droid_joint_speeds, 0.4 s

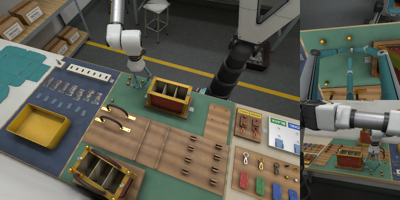R joints 91 87 -115 111 -100 67 142, 349 -416 23, 0 0 -100, 44 90 0, 27, tips 0 -20 200, 17 10 200, -17 10 200. Torso joints 393. Base. Camera 773 -84 740, -44 -28 -86, -49 87 -4

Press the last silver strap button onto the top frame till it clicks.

[-0.04, 0.02, 0.14, 0.03, 0.04, 0.10, -1.62, 0.84, 0.000, 0.000, 0.000, 0.000, 0.000, 0.000, 0.000, 0.000, 0.000, 0.000, 0.000, 0.000, 0.000]
